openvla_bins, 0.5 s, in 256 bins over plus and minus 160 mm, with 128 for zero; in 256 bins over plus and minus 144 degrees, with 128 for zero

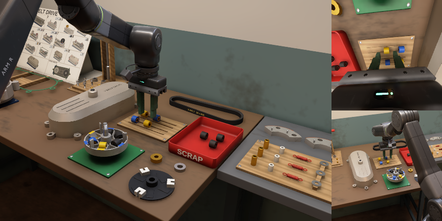R -58 4 993, -2 90 43, -83 -26 49, 36. Camera 497, 2 -90 -43

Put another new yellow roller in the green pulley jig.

127 147 137 128 128 128 83
